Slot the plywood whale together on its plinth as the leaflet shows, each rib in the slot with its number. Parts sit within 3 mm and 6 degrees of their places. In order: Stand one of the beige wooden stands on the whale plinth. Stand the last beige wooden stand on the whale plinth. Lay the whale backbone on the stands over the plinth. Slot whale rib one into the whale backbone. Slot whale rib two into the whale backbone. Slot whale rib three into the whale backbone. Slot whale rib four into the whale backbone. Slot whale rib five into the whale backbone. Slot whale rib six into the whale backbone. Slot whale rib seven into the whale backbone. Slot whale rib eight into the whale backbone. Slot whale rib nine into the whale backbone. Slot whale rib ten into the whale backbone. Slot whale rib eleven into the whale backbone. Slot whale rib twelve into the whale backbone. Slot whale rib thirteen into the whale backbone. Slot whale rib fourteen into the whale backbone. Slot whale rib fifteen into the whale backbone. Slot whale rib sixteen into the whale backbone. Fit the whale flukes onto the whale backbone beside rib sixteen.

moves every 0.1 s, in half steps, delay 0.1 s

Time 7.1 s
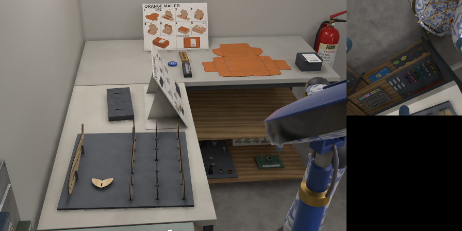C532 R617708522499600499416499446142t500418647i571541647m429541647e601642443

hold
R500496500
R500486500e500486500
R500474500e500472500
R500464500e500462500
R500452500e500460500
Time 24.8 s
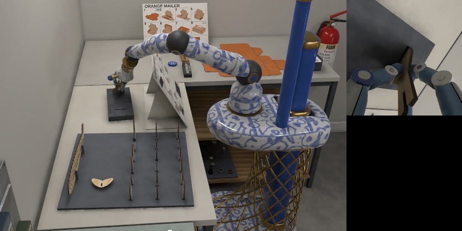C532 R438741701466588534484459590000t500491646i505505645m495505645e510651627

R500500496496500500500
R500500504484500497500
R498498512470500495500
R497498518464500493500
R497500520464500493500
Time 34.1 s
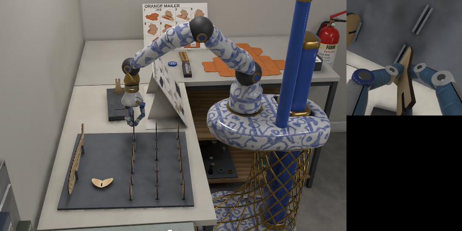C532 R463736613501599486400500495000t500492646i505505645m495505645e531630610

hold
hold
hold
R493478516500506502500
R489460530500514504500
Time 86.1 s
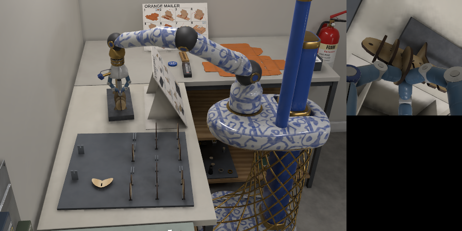C532 R445723654500600503482497598005t500487632i507506632m493506633e517643617

Rt500496500i505502500m495502500
Rt500498501m495501501
Rt500501500i503500501m497500500
Rt500501500i502500501
R500496500
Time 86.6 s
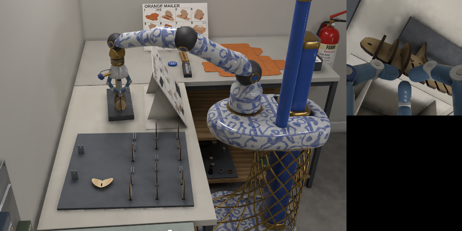C532 R445723654500600503482497598015t500483633i512508632m488508633e517643617

R500486500
R502472496t500497500i503501500m497501500
R513456480500498498500t500496500i504502500m496502500
R525444463502492498500
R534444447504482498500e543464466
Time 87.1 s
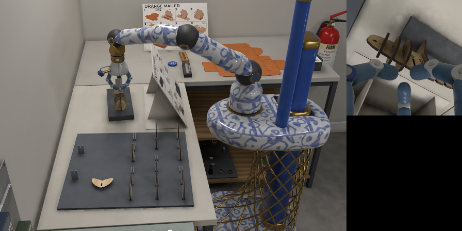C532 R446717652501600503481497598020t500482632i515509633m485509632e519640616

R538450439504472496500e545466462
R540458437504466494500
R542462437506464492500
R542466437506466492500
R542470437504466492500
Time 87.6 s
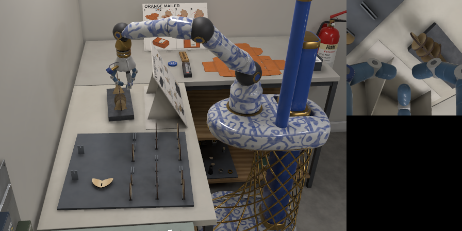C532 R456704637502600508457494590024t500480632i517510633m483510632e532630607

R544472438504464492500
R548474440506464494500
R550478440506466494500
R554484442504466492500
R558492446504466492500
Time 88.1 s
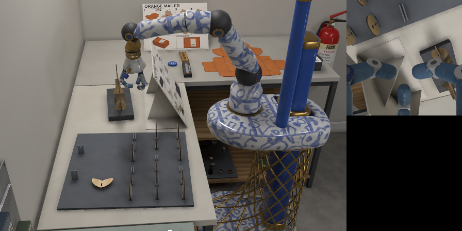C532 R467697622503599513432492573024t500480632i517510633m483510632e547622603

R564502452506464494500e558476494
R565516464506466494500
R567530476504466492500
R562542490504466492500
R560550500506466494500
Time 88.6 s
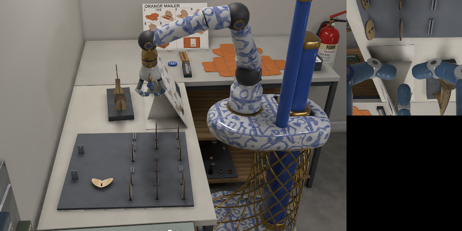C532 R486700609503598520410494543024t500480632i517510633m483510632e562615603

R554556506506466494500
R550560512504466494500
R545562516504466494500
R543562516504466494500
R541566517504472496500
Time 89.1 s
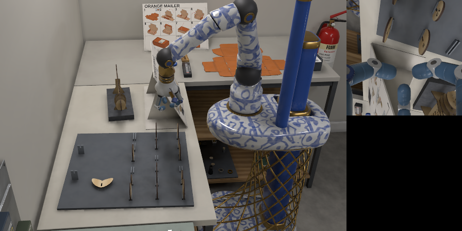C532 R499714611501597524401497515024t500480632i517510633m483510632e568612607

R539566517504478498500
R530558513502488498500
R522548509
R510526506
hold
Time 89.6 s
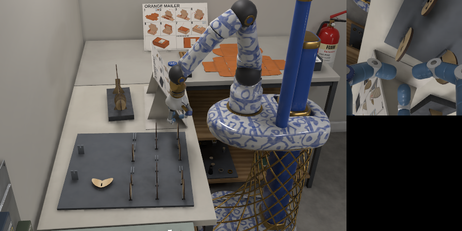C532 R509732615499596528400500495024t500480632i517510633m483510632e567613603

hold
hold
R502512498500500498500e496510486
R504526498t500503500i497499500m502499500
R502532498500500498500t500505500i496498500m504498500
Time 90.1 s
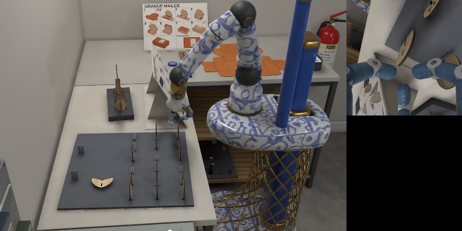C532 R510734615499596527400501495024t500480632i517510633m483510632e566614602

R502530500t500505500i496498500
R502524500t500504500i496497500m504498500
R502516500t500504500i496497500m504498500
R502508500t500504500i496497500m504498500
Rt500504500i495498500m504498500
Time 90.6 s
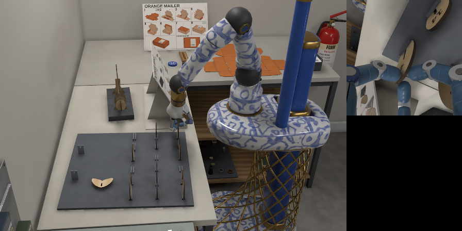C532 R511741615500596528400502495012t500487632i512507633m488507632e562618597

Rt500499500i499500500m504497500
Rm504497500
Rm505497500
Rt500504497i495496496m504497496
R500498500t500513492i485491487m513492487
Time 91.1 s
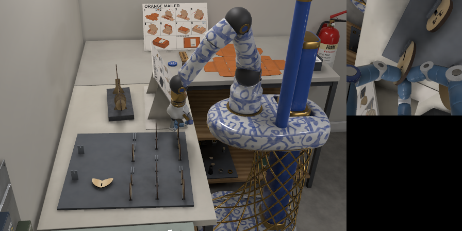C532 R511742615500596527400501495006t500487633i510506633m493505633e562618597

R500488500t500519486i477487477m520487477
R500476500t500520485i477486475m522486474
R502462502m522485474
R500450500
R500444500
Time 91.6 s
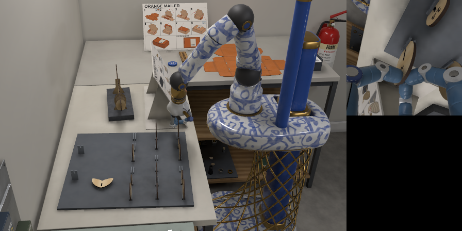C532 R511737615500596527400501495001t500490632i506505631m495505631e565615601

R500450500
R500470502
R500490500
hold
hold
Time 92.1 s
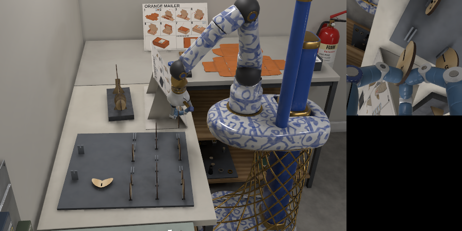C532 R511727615500596527400501495001t500490632i506505631m495505631e570611608

R480478499500496500500
R458458495500492500500
R444458492500480500500
R438464490500468500500
R438470490500464502500
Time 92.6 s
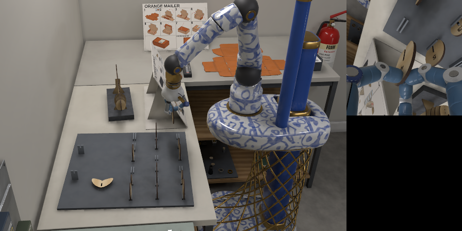C532 R503720614498596527401501487001t500490632i506505631m495505631e569611609

R442474490500462502500
R444476490498462502500m523484473
R444476494498462502500e484504497
R442476496500462502500e482504499
R442474498500462502500e480504505
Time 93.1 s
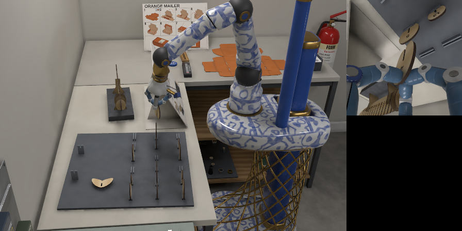C532 R488713611489597524410501457001t500490632i506505631m495505632e564612609

R444474506498462502500
R446474512498462502500
R447474520500462502500
R449476526500462502500
R453478534498464502500
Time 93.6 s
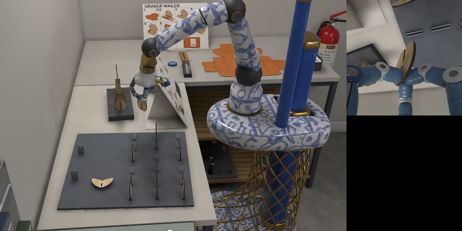C532 R471706614480597517434499425001t500490632i506505631m495505632e558613612

R456480542498462502500
R460484547500462502500m523484471
R462486551500462502500
R466490553498462502500
R470492557498462502500
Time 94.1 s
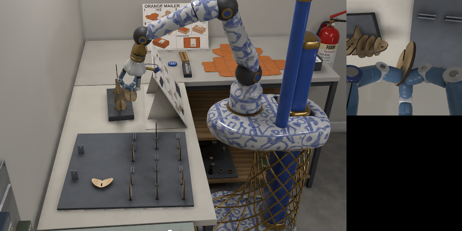C532 R459701625475596507465498406001t500490632i506505631m495505632e552613620

R470494559500462502500
R472496557500464502500
R474500557500464500500
R474502561498462500500
R472506569498466502500
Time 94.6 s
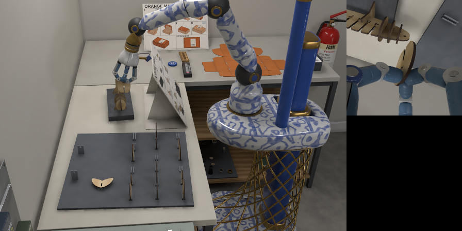C532 R451700640473596497499497400001t500490632i506505631m495505632e545615629

R471512575500474502500e461522533
R478520561500486502500e465522523
R482524545t500518486
R491516526t500519484m522485474
hold
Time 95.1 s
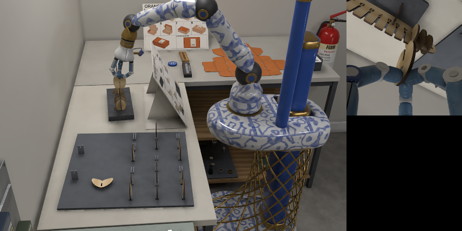C532 R445704656474596490519495402001t500490632i506505631m495505632e535620637

hold
hold
R498508498
R496518496
R498522496
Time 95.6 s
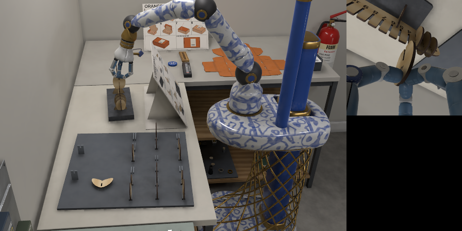C532 R444705657473596491519496402001t500490632i506505631m495505632e535621638

R500522498
R500526500
R500532500
R500534500
R502534500
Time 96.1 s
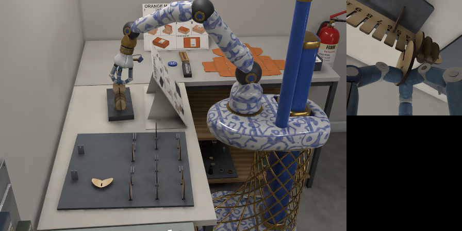C532 R444713657474596491519496402001t500490632i506505631m495505632e532622638

R502536500t500514489i484488483m516488482
R500534500t500503496i496496494m503496494
R500522498t500496500i507502500m493502500
R500512498t500494501i508503501m491503501
hold
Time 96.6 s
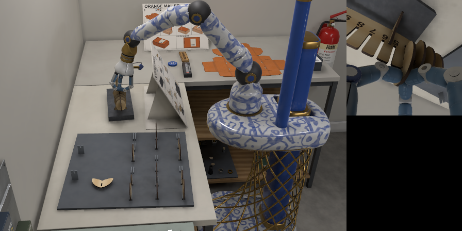C532 R444721657473596491519496402003t500488631i507505630m494505631e530625639

R502502498
hold
Rt500501500i501500501
Rt500501500
hold
R500496500
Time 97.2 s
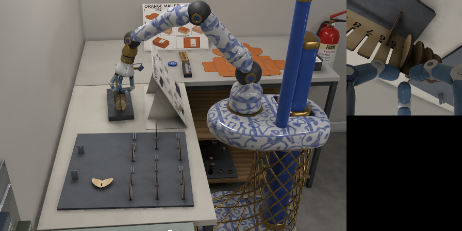C532 R444722656473596491519496402016t500484633i514508633m486508632e530625639

R500486500
R498474496t500497500i502501500m498501500
R495466476500506500500t500496500i503502500m497502500
R490464454500514500500
R490478442500524500500t500498500m498501500
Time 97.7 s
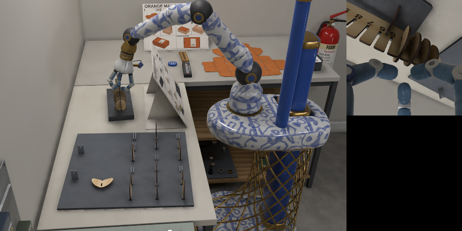C532 R444716653473596492516496401021t500481633i516509633m484509632e531623637

R492496446502532500500
R496506450502536498500e500506446
R498508450500536498500e500508444
R502510452500536500500
R506510454500536500500
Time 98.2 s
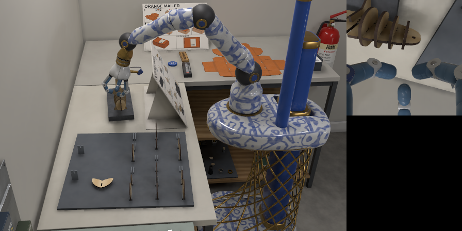C532 R442716639473596501485496401024t500480633i517510633m483510632e532624624

R512510454502536500500
R516510457502536500500
R523510459500536500500
R529512465500534500500
R533510469500534498500
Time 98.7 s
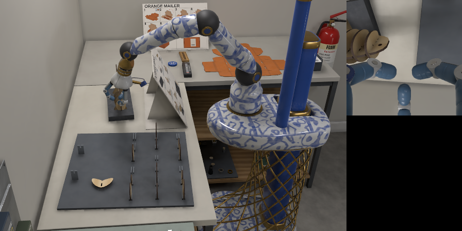C532 R446719627475596510452497412024t500480633i517510633m483510632e535625612

R537510471502536498500
R539510475502536498500
R541508479500536500500
R543508483500536500500
R543508483502536498500
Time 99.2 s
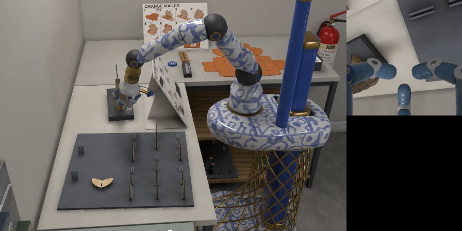C532 R457721621480596518426498433024t500480633i517510633m483510632e542626602

R545510484502536498500e523510463
R544510488500536498500e523510467
R544510490500536498500
R542512489500536498500
R542512489502536500500
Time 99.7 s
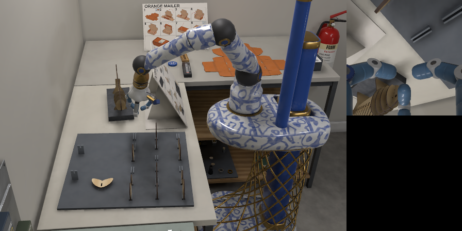C532 R469724617489596525407499462024t500480633i517510633m483510632e548627593

R546514490502534498500
R550516490500534498500
R550520492500532498500
R546526494500520498500
R538528493500508500500
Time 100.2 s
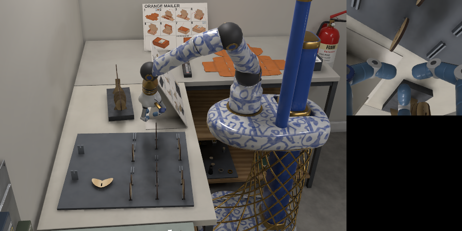C532 R482729614498596528400500492024t500480633i517510633m483510632e554629587

R522518497
hold
R500500500500500498500
R500500500
hold
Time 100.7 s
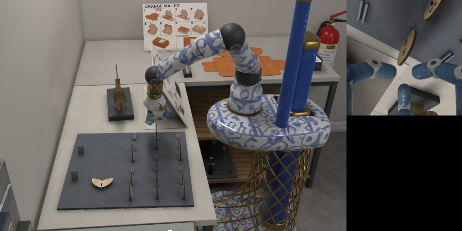C532 R486732614499596528400500494024t500480633i517510633m483510632e556629586

R500502500
R500512500
R500526500498502498500t500503500i497498500m502499500
R500532500t500506500i496497500m504498500
R500532500500500498500i496497500
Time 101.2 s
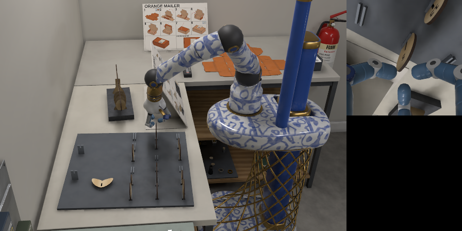C532 R487736613500596527400501495021t500482633i516509633m484509632e554630585

R504524500t500505500i495497500m504497500e492514488
R504516500t500504500i495498500m504497500
R502508500t500504500i495498500m504497500
Rt500502500i495497500m504498500
Rt500499500i500499500m505498500
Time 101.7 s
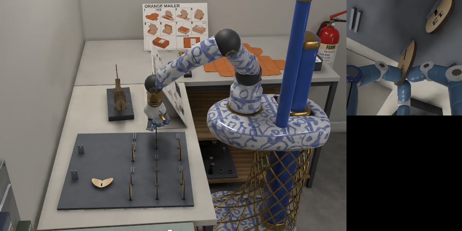C532 R487741613500596527400502495007t500489633i509506633m489506633e552633583

Ri501500499m505497499
Rm505497499
Rt500504497i495496496m504497496
R500498500t500513491i484490487m513492487
R500488502t500519485i477486477m520487477
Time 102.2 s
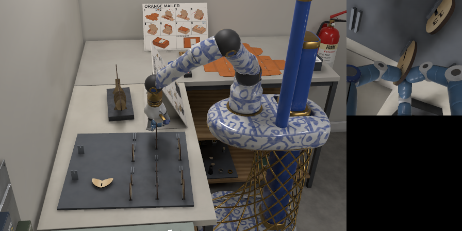C532 R487741613500596527400502495004t500487633i509505632m494504633e552633583

R500476502t500520483i476486474m523486473
R500460500t500520484m523485474
R500450500
R500446500i477485474
R500448500m523485473
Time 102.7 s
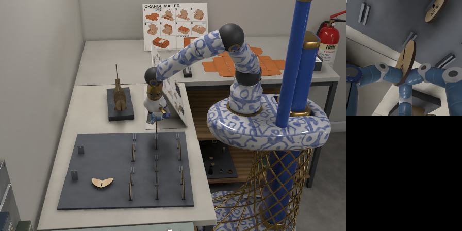C532 R487732614500596527400502495001t500489632i506505631m495505632e555629586

R500468500
hold
hold
R500500500
R498496500
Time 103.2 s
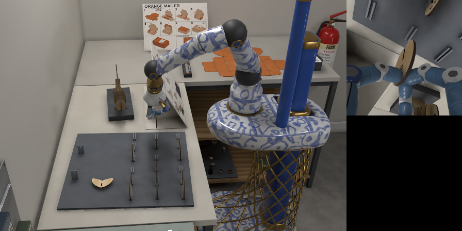C532 R487726614500596527400502495001t500489632i506505632m495505632e558626588

R484476499500496500500
R466456501500488500500e496496510
R458456503500478502500e492494514
R456464502500468502500e489490520
R456470504498464500500e487488522
